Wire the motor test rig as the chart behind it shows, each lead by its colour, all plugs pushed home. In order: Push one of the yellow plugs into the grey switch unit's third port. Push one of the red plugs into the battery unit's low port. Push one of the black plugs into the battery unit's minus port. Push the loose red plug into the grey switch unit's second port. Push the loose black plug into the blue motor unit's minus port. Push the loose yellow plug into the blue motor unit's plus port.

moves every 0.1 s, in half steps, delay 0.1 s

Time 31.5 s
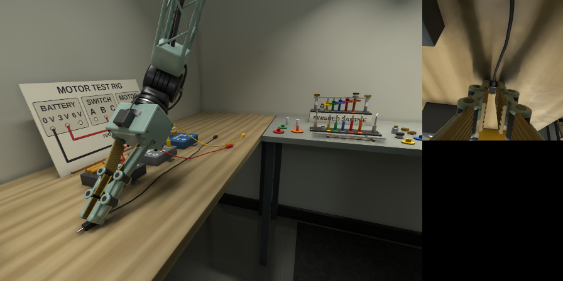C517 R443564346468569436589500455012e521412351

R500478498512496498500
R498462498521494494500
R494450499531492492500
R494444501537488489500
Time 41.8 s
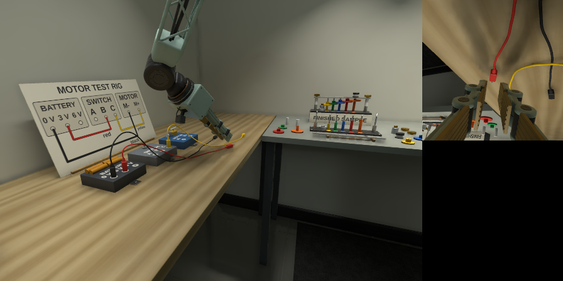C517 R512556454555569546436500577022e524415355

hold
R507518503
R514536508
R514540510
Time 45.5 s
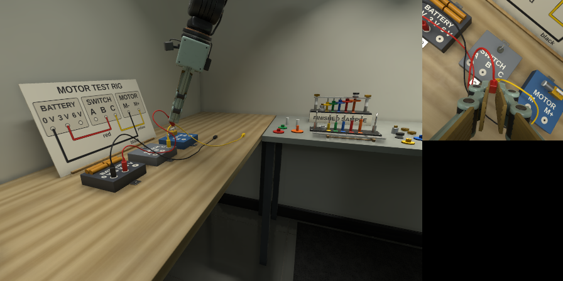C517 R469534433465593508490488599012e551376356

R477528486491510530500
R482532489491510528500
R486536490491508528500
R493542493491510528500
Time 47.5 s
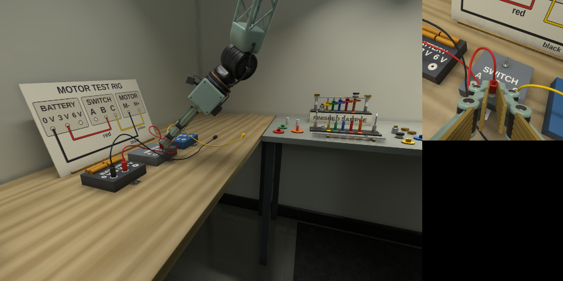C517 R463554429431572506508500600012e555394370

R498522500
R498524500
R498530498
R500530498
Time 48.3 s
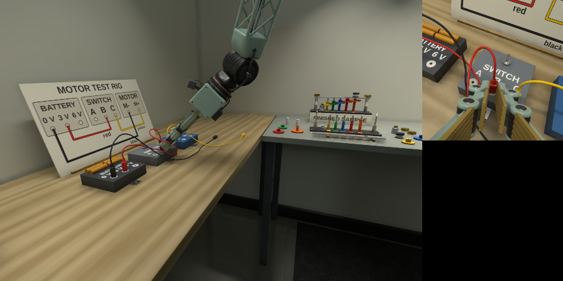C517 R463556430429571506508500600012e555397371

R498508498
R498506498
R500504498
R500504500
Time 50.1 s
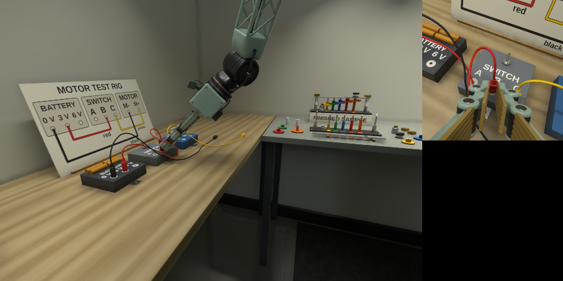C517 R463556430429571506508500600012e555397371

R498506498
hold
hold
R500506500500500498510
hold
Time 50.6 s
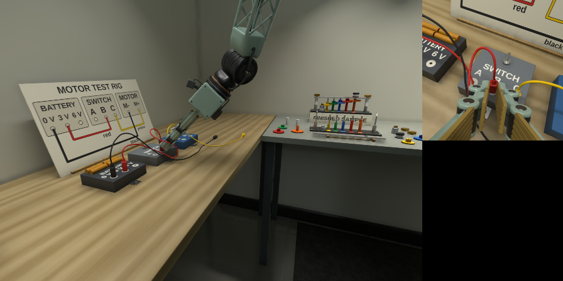C517 R463556429430572506509500600012e555396371

hold
R498502498500500498500
R506492499
R520476498
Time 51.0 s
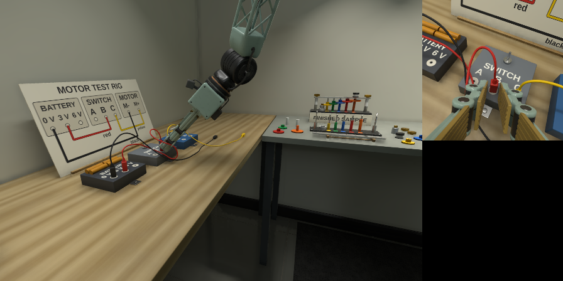C517 R463556429431572506508500600022e555396370

R526464499502496498500
R520462500506492489500
R513464506511488482500
R514456510514484475500
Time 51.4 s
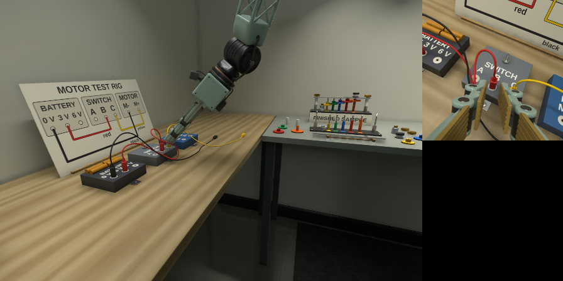C517 R468550429434575506505497600022e558389369

R519456517515482473500
R518460521515482473500
R521466525515482473500
R522470528515482473500
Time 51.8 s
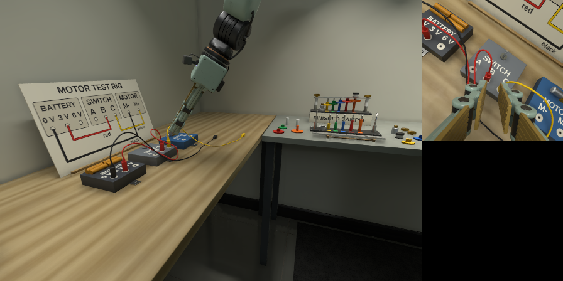C517 R472541433448585507491486599022e557380363

R522474532515484473500
R524478538517484472500
R526478542519482472500
R529482545519482470500
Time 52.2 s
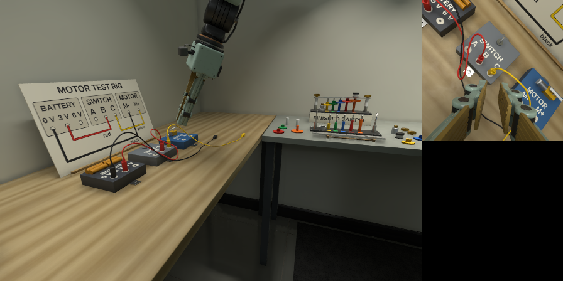C517 R477535440463592511474479594022e556376360

R530486551519482470500
R531492555519482470500
R531496557521482470500
R531500557520482468500
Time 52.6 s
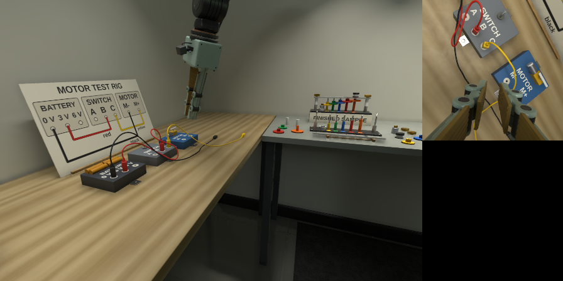C517 R483532451480596518457475586022e553378359

R529506558520482468500
R529512558523482469500
R529514556523480469500
R529518554523480469500
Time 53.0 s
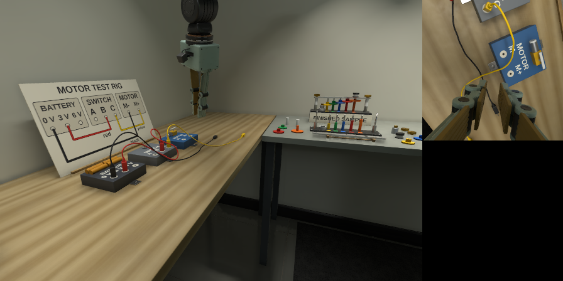C517 R490534462497596529439475576022e549384360

R527524554521482470500
R526526552523482469500
R525532548523480469500
R523538545523480469500
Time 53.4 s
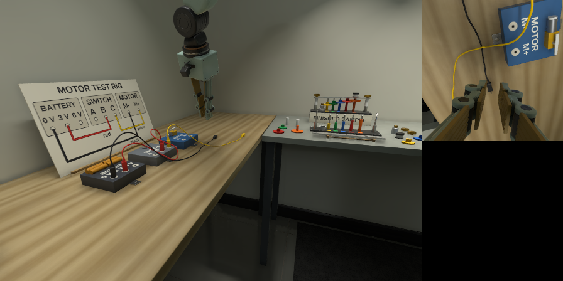C517 R495538474511590541424480563022e545392361

R520542539523480469500
R515546536523480469500
R514550530523480471500
R511554524523480471500
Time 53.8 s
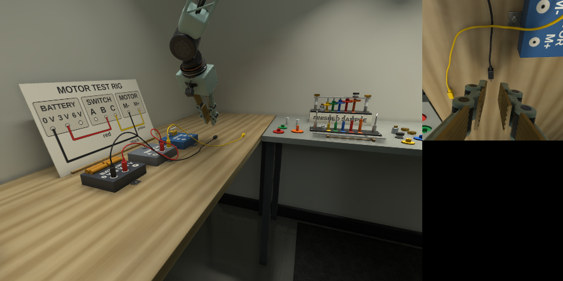C517 R499547482522581555413490548022e539403363

R507548517519484474500
R501534508513488481500
R500518502508494490500
R500506502
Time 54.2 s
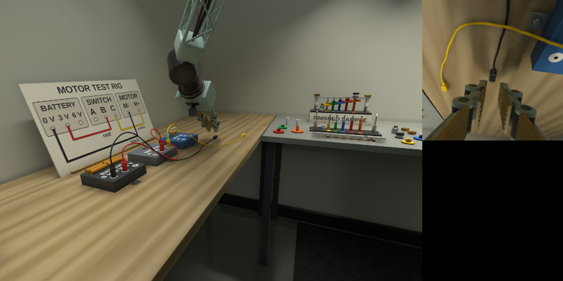C517 R501556485527571565408500538022e534415363

hold
hold
hold
R505520507
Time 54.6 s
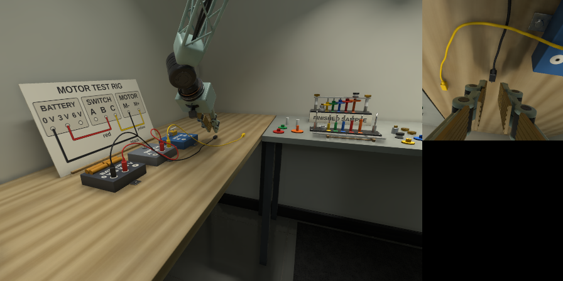C517 R501556485527570566408500538022e533416363

R511538514
R511544514
R506528509
R501512504
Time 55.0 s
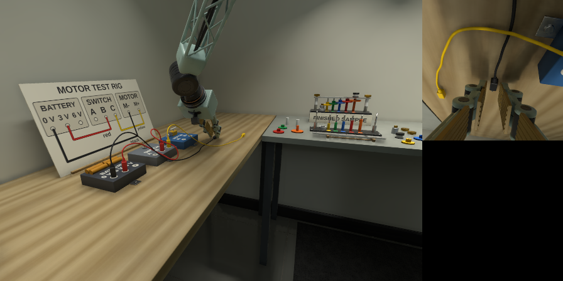C517 R503563487528570566408500538022e533422365

R501508504
hold
R500500500
hold
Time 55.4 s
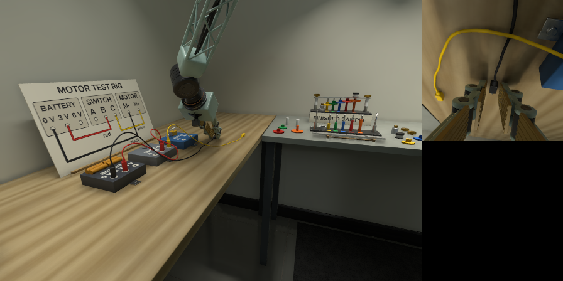C517 R503564488527570566408500538022e533423366

hold
R500500500500500500478
hold
hold
hold
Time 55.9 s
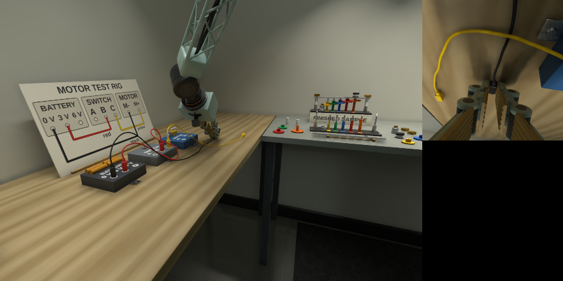C517 R503564488527570566408500538012e533423366

R500496500
R498482502495504505500
R498464502490508512500
R498448500481512520500
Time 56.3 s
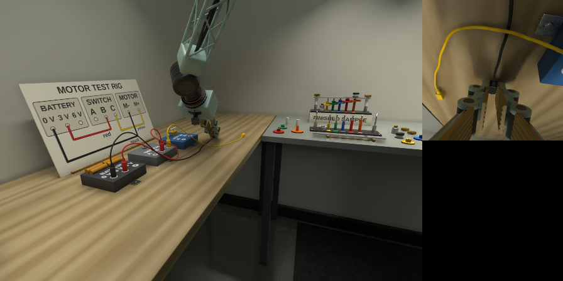C517 R503562488527571565408499540012e534422366

R494440501478514525500
R490440500475516527500
R489448498475516527500
R486456492475514527500
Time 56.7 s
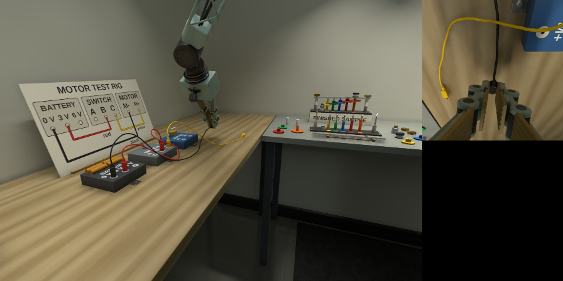C517 R501550488520583551414490550012e540412367

R482460493477514529500
R480466490475516529500
R479474488475516529500
R477480488475514529500
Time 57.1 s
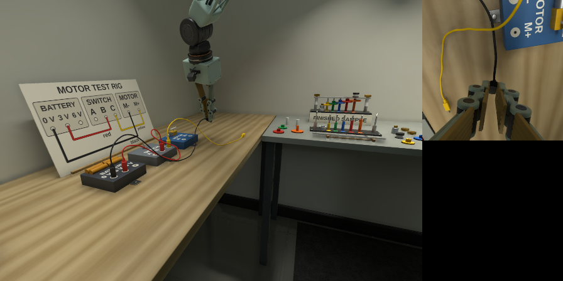C517 R497542486508593535423483562012e547406370

R477482484475514529500
R474488482475514529500
R474494481477514529500
R474500481475514531500
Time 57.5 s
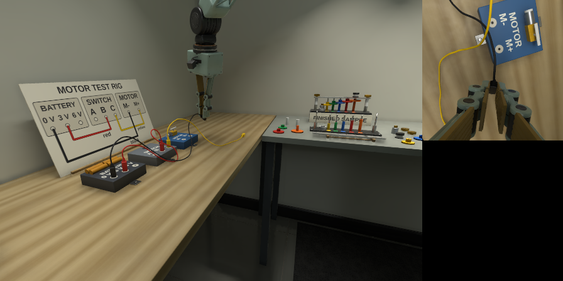C517 R492539482493598520434481573012e553406374

R475502478475516531500
R477506478475516529500
R475510476475514529500
R475514476475514529500
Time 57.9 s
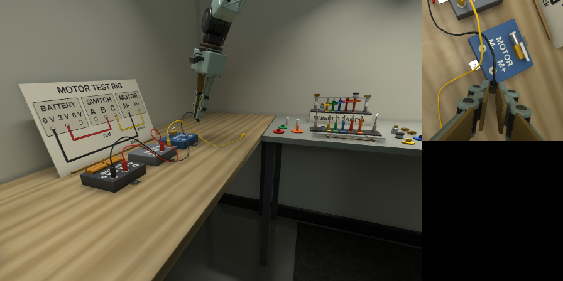C517 R487539478476597506447482583012e558408378

R477516476475516531500
R479518474475516531500
R481520475477516531500
R481524475475514529500
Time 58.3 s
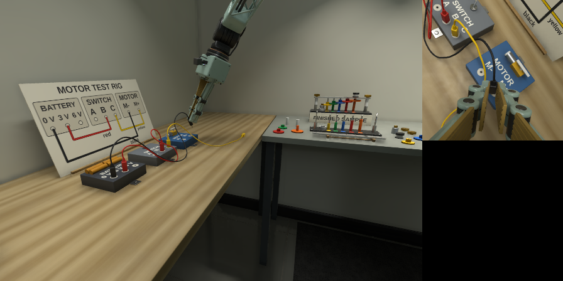C517 R482542472457590495461487591012e564412382

R483524475475514529500
R487524474477516529500
R489524476477516529500
R493518483484512523500
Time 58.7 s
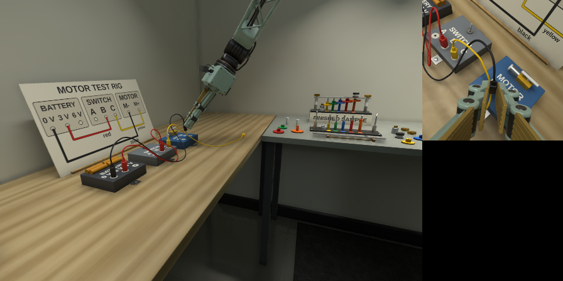C517 R478547467440579487473495596012e569417386

R496514491488506514500
hold
R500502498498500502500
hold
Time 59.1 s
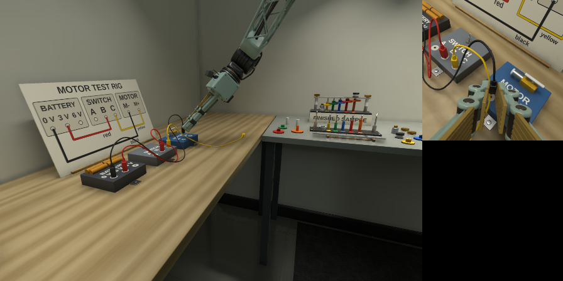C517 R477549465432572484477500597012e572421388

hold
R500506502
R501508504
R499512504
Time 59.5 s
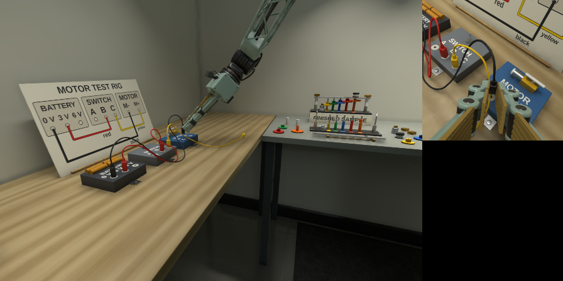C517 R477550465432572484477500597012e572422389

R500512500
R502510489
R502502479
R503498475
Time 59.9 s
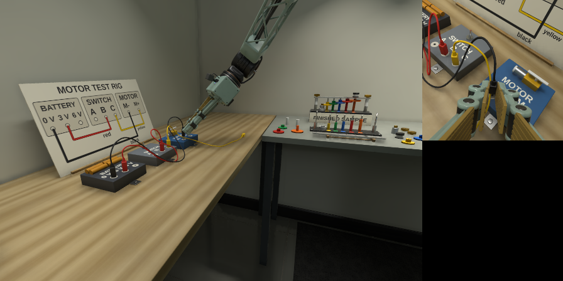C517 R477552464432571485477500597012e572423389

R503500473
R503500473
R503498473
R503500481
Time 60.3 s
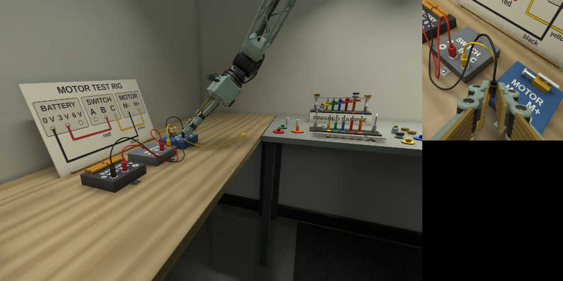C517 R478552459432572485478499598012e572417387

R500500492
R498496511
R497492527
R497492535
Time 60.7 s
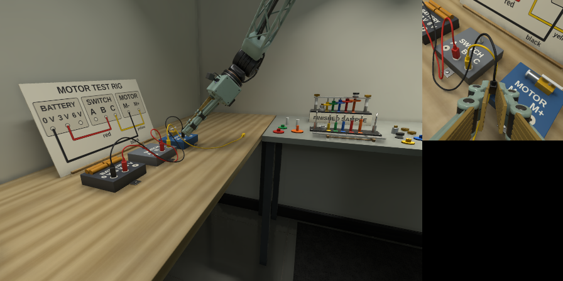C517 R478551458432572484477500597012e571416387

R496492533
R497494525
R497496515
R499498506
